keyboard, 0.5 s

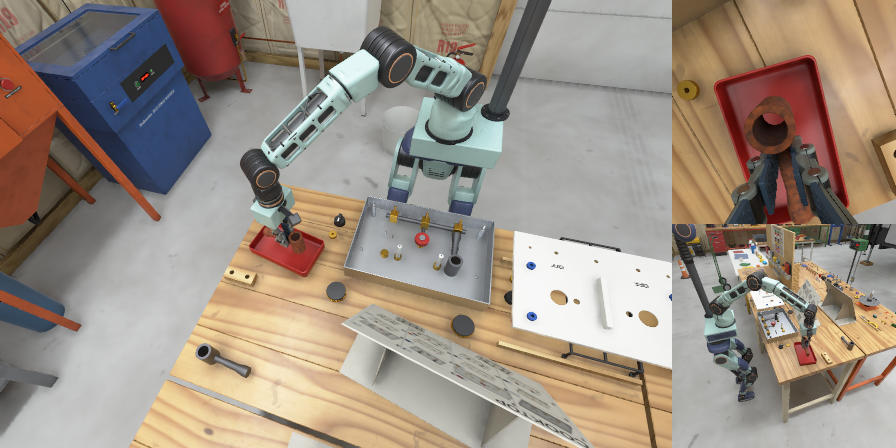R -192 777 489, 1 100 1, -47 1 -88, 15. Base. Camera 1717, -5 82 56, 100 6 0

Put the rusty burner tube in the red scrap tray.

> a6 f19 w4 x8
